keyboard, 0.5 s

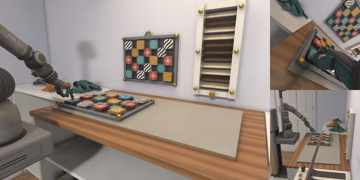R -344 223 810, -4 100 -2, 74 4 67, 0, tips 27 66 79, 23 92 102, 4 33 54. Base. Camera 270, 0 21 98, 100 1 0

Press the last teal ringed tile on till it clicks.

> d92 r8 w20 index 0 -1 0 B 1 0 0.0
